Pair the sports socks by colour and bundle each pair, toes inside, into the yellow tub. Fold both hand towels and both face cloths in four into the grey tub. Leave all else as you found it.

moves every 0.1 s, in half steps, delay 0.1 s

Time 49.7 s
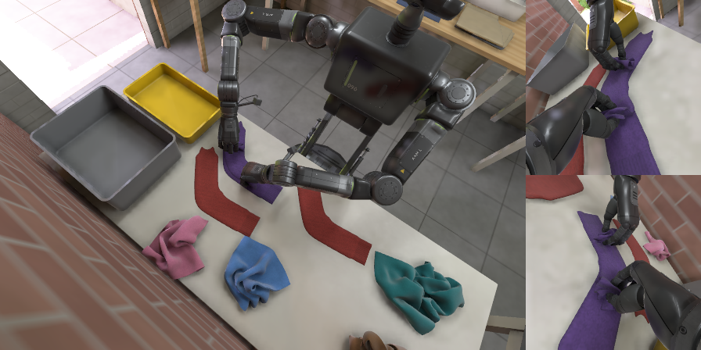C565 R487717381500600498503498400002t516541623i521559626m504558625r488555622l472557609e488653482 L508717346499600501587501451001t515458622i521441626m504443624r487443622l472442610e605674322

R503500508t499488501i500506500m500507500r500507500l500507500 L508500497t500510501i500495500m500491501r500494500l501493500
R502500506t500492501i500504500m500504501r500503500l500504500 L508498497t500502500i500498500m500495501r500498500l500497500
R502500506t500488501i500508500m501509501r500506500l500506500 L508500497t500504499i499494499m501491500r500494500l500494500
R502500506t500492501i500505500m501506501r500503500l500503500 L506500498t500501500i500497499m501495500r500498500l500498500
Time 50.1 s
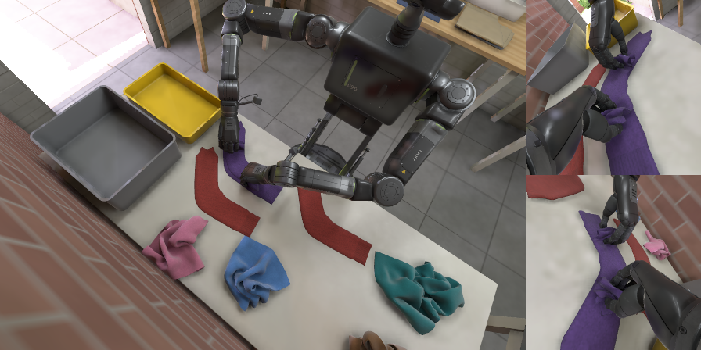C565 R487717382500600498502498400018t515530624i521563625m504563625r488563622l472565609e488651483 L509717346499600501587501451020t515471625i521436626m504436625r487437622l473435610e606674322

R502500506t500489500i500508499m500509500r500506500l500506500 L506500498t500505500i500493499m500491500r500494500l500494500
R502500506t500493500r500503500l500503500 L508498497r500497500l500496500
R502500506t501491500i501508500m500509500r500505500l500505500 L508498497t500506500i500493500m500491500r500494500l500494500
R502500506t501491500i501508500m500509500r500505500l500505500 L508498497m500494500
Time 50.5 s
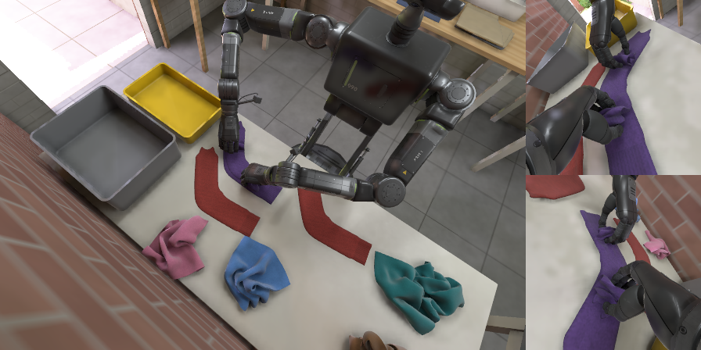C565 R487717384500600499502499400034t515522624i521571624m504570625r487569622l472571609e489650483 L510717345499600501587501451030t515474625i521429625m504428625r487431622l472429610e607674321

R502500506t500491499i500507500m500508500r500505500l500505500 L506498498t500505500i499494500m500493500r500495500l500495500
R502500506t500491499i500507500m500508500r500506500l500506500 L505498496t500505500i499495500m500495500r500496500l500496500
R502500506 L505498496t500505500i500494500m500495500r500496500l500496500
R502498506t500497500i500504500m500506500r500501500l500501500 L508498497t500505500i500495500m500495500r500496500l500496500
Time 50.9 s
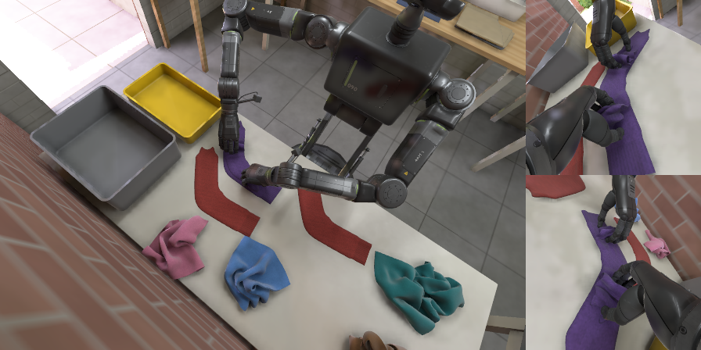C565 R487717385500600499502499400051t515513623i521579624m504579625r487575622l472577609e489649484 L511717345499600501587501451043t515480624i520422625m504421625r487426622l472424610e608675321

R502498506t500502501i500499501m500499501r500503500l500503500 L508498497t500504500i500495500r500496500l500496500e505496494
R502498506t500503501i500499501m500500501r500501500l500501500 L508500497t501505500i500496500m500496500r500495500l500496499e505494494
R502500506r500502500l500502500 L508498497i501496501m500496501r500496500l500496499
R502500506t500499500i500501500m500502500r500504500l500504500 L508498497t500504500i501496501m499496501r500496500l500496500
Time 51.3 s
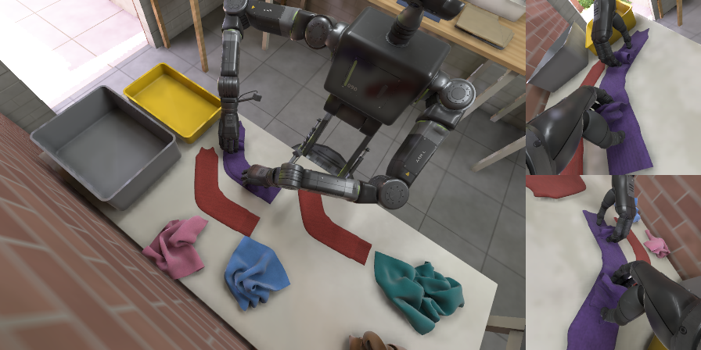C565 R487717386500600498502498400054t515513624i521581625m504582625r487578622l472580610e489648485 L512717344499600501587501451054t515485624i520416625m504416625r487421622l472419610e609674319

R502500506t500496500i500503500r500506500l501505500 L506498498t500504500i501497500m499497500r500496500l501498500
R502500506l500505500 L506500498t500505500i500497500m500497500r500496500l500496500
R502500506t500493500i499505500m500504500r500505500l501503500 L508500497t500504500i500497500m500497500r500496500l501499500
R502500506i499503500m500502500r500502500l500502500 L508498497t500504500i500496500m500496500r500496500l500495500
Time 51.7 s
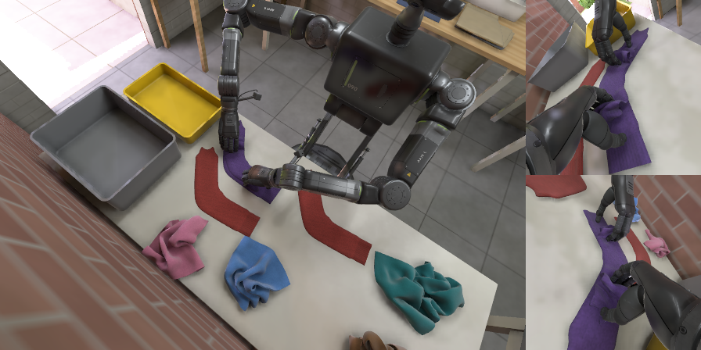C565 R487717387500600498502498400057t515512624i521583625m504584625r487583622l472585610e489647486 L513717343499600501587501451063t515490624i521412625m504412625r487415622l473414609e610674319

R502500506t500490500i500506500m500506500r500505500l500505499 L508498497t500504500i500496500m500496500r500496500l501498500
R502500506t500494500i500504499m499503500r500502500l500502499 L508498497t500505500i500496500m500496500r500496500l500498500
R502500506t500490500i500508499m499507500r500506500l500505498 L508500497t500504500i500496500m500496500r500496500l500496499
R502500506t500493500i500505499r500503500l500503499 L508500497t500505500i500496499m500496500r500496500l499495498
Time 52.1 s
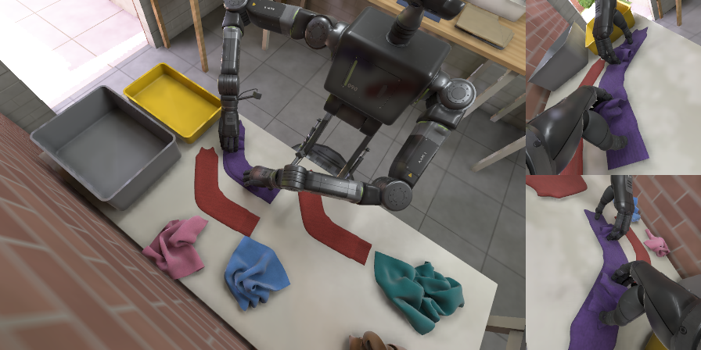C565 R487717389500600498502498400069t515505624i521589625m504588625r487588622l472590609e490645487 L514717343499600501587501451073t515495625i521407625m504407625r487410622l473410609e611674318

R502500506t500490499i500505500m500509500r500506500 L506498498t500504500i499497499m500496500r500496500l500495498
R502500506i500501500l500502499 L506498498t500505500i499496500m500496500r500496500l500495498
R502500506t500492499i500502501m500509500r500505500l500504498 L508498497t500504500i500498500m500496500r500496500
R502498506i500502501r500504500 L506498495t500504500i500500501m500496500r500496500l500496498
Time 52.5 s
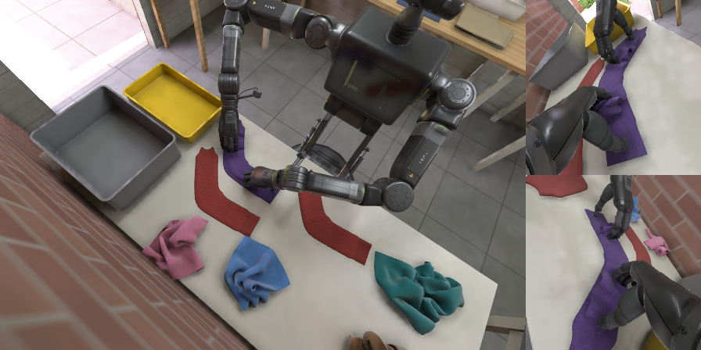C565 R487717390500600499502499400085t515496624i521595625m504596625r487594622l472593608e490644488 L515717342499600501587501451083t515500625i521402625m504402625r487405622l473405607e612674318

R502498506t500494500i500503501m501507500r500505500l500505498 L506498495t500503500i501500501m500496500r500496500
R502500506t500496500i500504500m501506500r500504500l500504498 L508500497t500504500i500498501m501496500r500496500l499496498
R502500506t500496499i500505499m501506499r500504500 L508500497t500504500i500497500m501496500r501497500
R504498505t500497499i500506499m500506500r500505500l500503498 L508498497t500504499i500497499m500496499r501496500l499495497
